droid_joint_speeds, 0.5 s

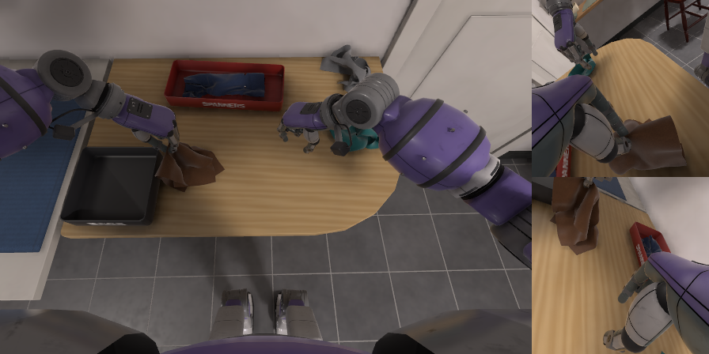R joints 38 37 -48 104 51 -58 -12, 410 -71 114, -1 0 -100, 54 84 -1, 26, tips 15 18 124, 15 75 126, 6 43 74, -10 40 66. L joints 52 59 -60 94 100 -61 -72, 385 218 134, -1 0 -100, 0 100 0, 0, tips 15 -38 123, 18 -53 124, 7 -45 62, -10 -43 56. Torso joints 517. Base. Head 0 66. Camera 89 0 639, 41 0 -91, 0 -100 0

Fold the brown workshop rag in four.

[-0.02, -0.26, -0.09, -0.05, -0.33, -0.05, 0.23, 0.73, 0.000, 0.000, 0.000, 0.000, 0.000, 0.000, 0.000, 0.000, 0.000, 0.000, 0.000, 0.000, 0.00, -0.15, 0.01, -0.37, 0.05, -0.06, -0.26, 1.00, 0.000, 0.000, 0.000, 0.000, 0.000, 0.000, 0.000, 0.000, 0.000, 0.000, 0.000, 0.000, 0.000, 0.000, 0.000, 0.000, 0.00, 0.00]
